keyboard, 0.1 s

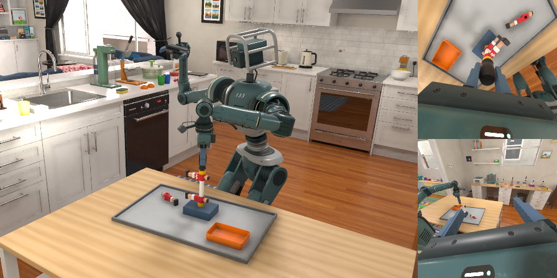R -191 235 2082, -24 7 -97, -95 -21 22, 110. L -3 556 1365, 0 100 0, -6 0 100, 30. Base. Camera 792, 1 32 95, 100 -4 0

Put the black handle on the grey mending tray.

L> q12 x5
